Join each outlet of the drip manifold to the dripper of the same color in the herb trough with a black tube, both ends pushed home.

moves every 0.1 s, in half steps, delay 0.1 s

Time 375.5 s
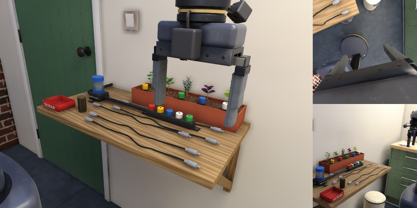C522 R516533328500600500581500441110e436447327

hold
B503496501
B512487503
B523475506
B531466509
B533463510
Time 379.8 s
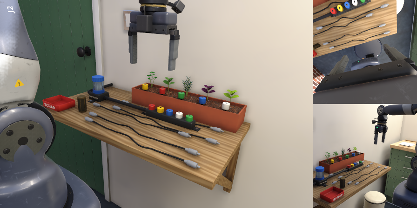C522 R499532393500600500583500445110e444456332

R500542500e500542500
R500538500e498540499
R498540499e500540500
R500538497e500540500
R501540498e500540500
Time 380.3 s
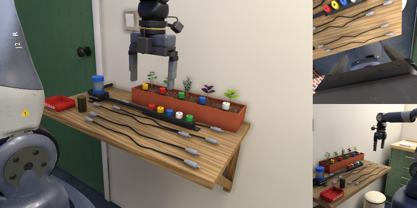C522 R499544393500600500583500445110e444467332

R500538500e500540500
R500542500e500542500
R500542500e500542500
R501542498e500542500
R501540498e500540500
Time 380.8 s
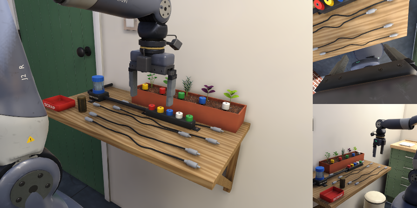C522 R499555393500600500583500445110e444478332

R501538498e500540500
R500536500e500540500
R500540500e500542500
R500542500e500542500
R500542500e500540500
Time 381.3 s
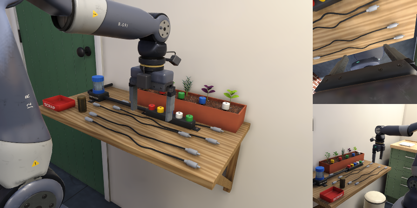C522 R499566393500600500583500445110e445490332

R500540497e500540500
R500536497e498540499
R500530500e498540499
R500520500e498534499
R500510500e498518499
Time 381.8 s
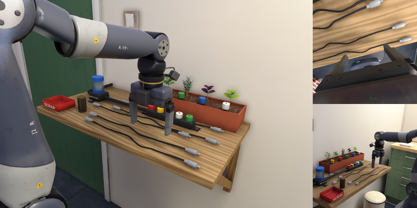C522 R499576393500600500583500445110e444500332

hold
hold
hold
hold
R513502503498488499460
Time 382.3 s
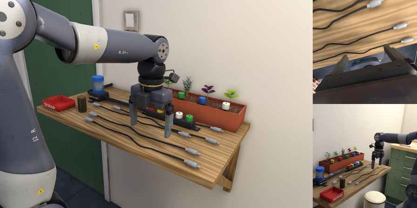C522 R499577393500600500583500445110e444501332

R530502511495476496460
R554504521492458493460
R573504529491442489500
R586504536489432488460
R592504538488428487460
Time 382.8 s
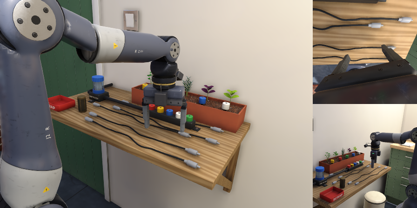C522 R515577399508600495599491486090e454502342

R593506539488426487460
R593506539488426487460
R595506541488424487460
R593506542488426487460
R591506542488430487466
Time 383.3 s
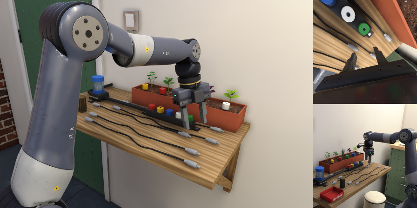C522 R540579411524597494583483554045e468508355

R580506539489436488500
R558504527492452491500
R541502517495468493500
R519500509498484496500
hold
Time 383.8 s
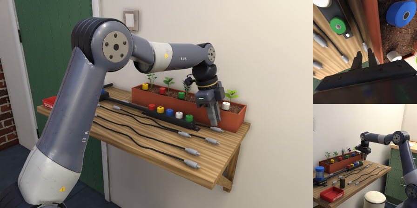C522 R555580417532595498554483582020e476512361

hold
hold
R500498497
hold
R500502500
R500510500
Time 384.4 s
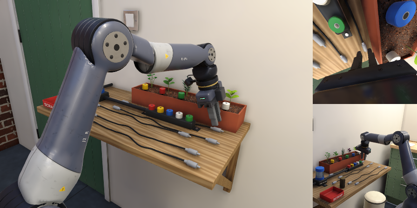C522 R555580418533595498554483582020e476512361

R503520500
R504528501
R506528502
R504518501
R501508498
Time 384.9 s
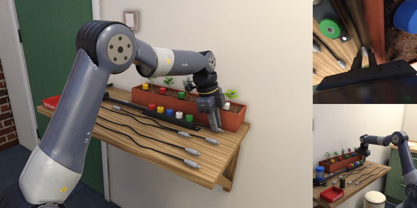C522 R556587418532595498554483582020e477514363

R498502499
hold
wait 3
R500496497
hold
hold
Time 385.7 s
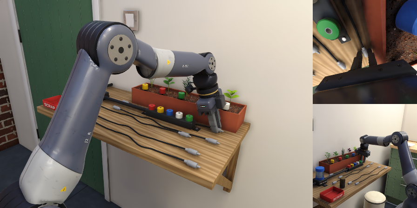C522 R556587418533595498554483582020e477514363

hold
R498500499502500501480
hold
R498498499500500500500
hold
R498494499
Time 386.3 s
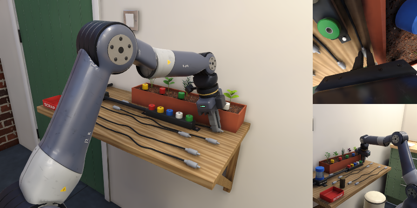C522 R556587418532595499554483582012e477514363

R500484497
R493466499506502502500
R485442502513506509500
R472424507522512517500
R461412514534516522500
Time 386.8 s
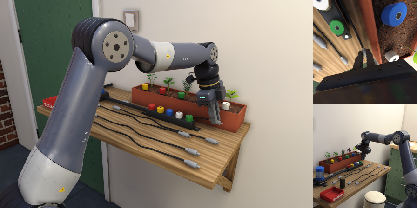C522 R553575419526596507559479578012e475511359

R456410520543520527500
R456412528546522530500
R460420537547522531500
R463432542547522531500
R467446543546522530500
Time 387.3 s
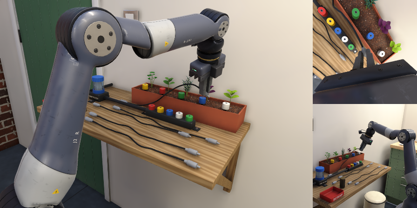C522 R541553428506590544580470552012e471508352

R469458545547524528500
R469472545549524529500
R469486545547524528500
R470500546547524528500
R472512544549524529500
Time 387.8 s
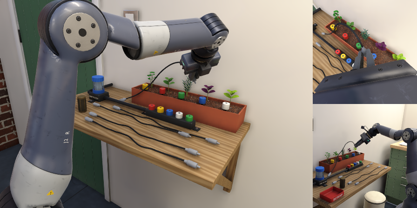C522 R533547441499563578595477519012e465505346

R474522544546522530500
R477530541543522527500
R480534535537520525500
R486534528528514519500
R491526519516508512500
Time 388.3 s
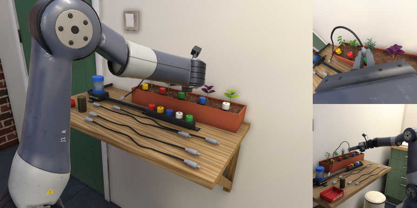C522 R528555451504531595600498496012e464505347

R496518510
R499510504
hold
hold
hold
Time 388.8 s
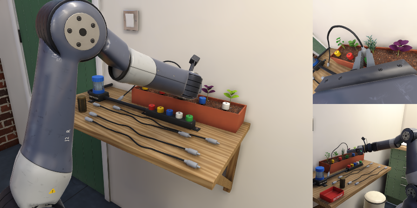C522 R527558453505528596600501494012e466505349

R500502500503500500500
R500506500
R500508500502500501500
R500508500
R500516500497500500500
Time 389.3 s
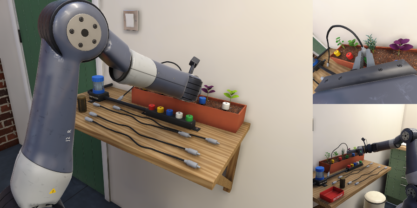C522 R527560453505527596600501494012e466506350

R500524500494502500500
R500530500494514500500
R500538500493528502500
R499538502492534503500
R499538502489528504500
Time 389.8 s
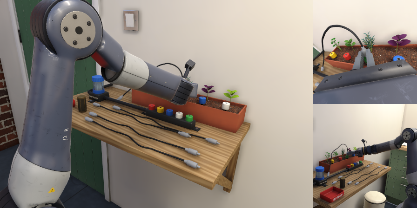C522 R527562453522526594597500477012e462504349

R499536502489504504500
R499534502490480505500
R500526500493468505500
R498516499496468502500
R500506497497480500500
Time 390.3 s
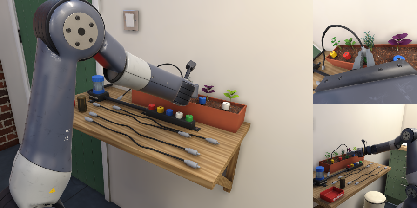C522 R527562453508526596600501491012e466506350

R500498497499494502500
R498496499500498500500
hold
hold
hold
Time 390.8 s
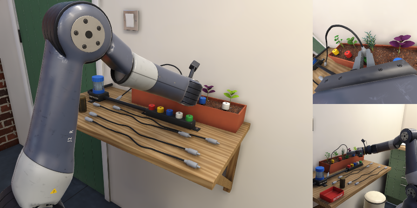C522 R527562453505527596600501495012e467506350

R498506499498500499500
R498516499496502499500
R500524500494514500500
R500530500493528502500
R499532502492534503500
R499534502490530505500
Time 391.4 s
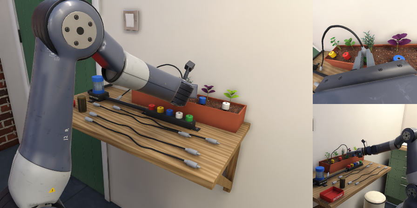C522 R527563453522526594597500477012e462504349

R500532500490504505500
R500530500492478503500
R500522500495468503500
R500512500496470502500
R500502497499480502500
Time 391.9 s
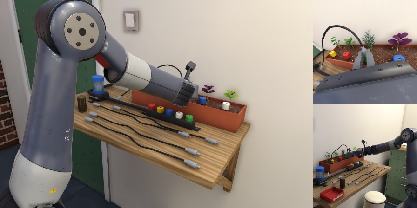C522 R527563453508527596600500491012e467506350

R500494497503492500500
hold
R498492499
hold
hold
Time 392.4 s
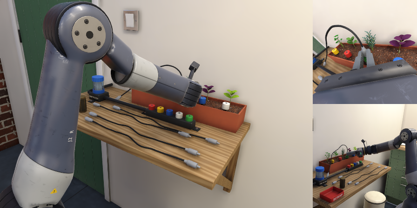C522 R527563453505527596600500495012e468506350

R500492497503500500510
R500492497503500500508
hold
hold
R500502494
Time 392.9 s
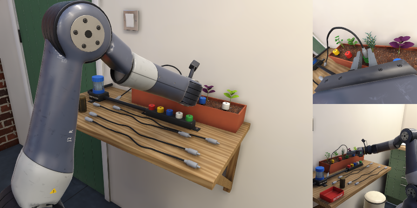C522 R527562453505525597600500495020e467506350

R499498486
R498492469
R498486445
R492484434497502503500
R480484435496506507500
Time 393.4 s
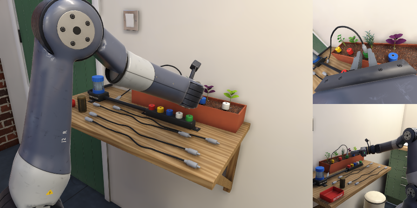C522 R526559442505526596600501494020e463504344

R461492463491512516500
R438504501482518527500
R424514532479522532500
R422520546478524534500
R422522549480524535500
